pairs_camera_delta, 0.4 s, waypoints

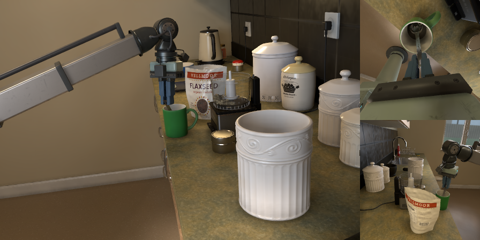R -40 -61 1139, 2 98 20, 87 8 -49, 12. Camera 433, -9 -94 -32

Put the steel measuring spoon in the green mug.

position x=+0 y=+0 z=+0 rotation rx=+0.1 ry=+0.0 rz=+0.0 grip=+22
